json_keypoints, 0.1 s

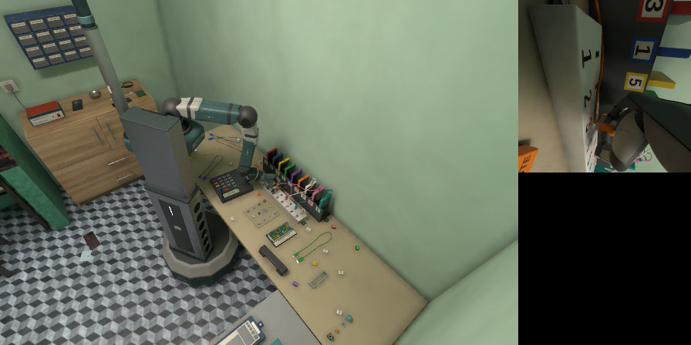R 179 -505 44, -34 -73 -60, 86 -50 12, 2, tips 14 35 105, 18 60 108, 6 45 63. Base. Camera -797 -754 1249, 64 24 -73, 37 -93 1
{"arm": {"points": [219.2, -417.7, 115.3, 169.0, -499.6, 42.4, 188.2, -510.7, 45.2], "thumb": [13.8, 35.0, 105.4], "index": [18.1, 59.9, 107.8], "middle": [6.1, 44.9, 63.1]}, "base": [0.0, 0.0, 0.000]}

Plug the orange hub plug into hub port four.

{"arm": {"points": [218.3, -416.4, 112.1, 169.3, -498.3, 38.7, 186.5, -508.3, 41.1], "thumb": [18.5, 52.0, 96.0], "index": [22.1, 41.0, 95.3], "middle": [6.6, 45.3, 63.5]}}
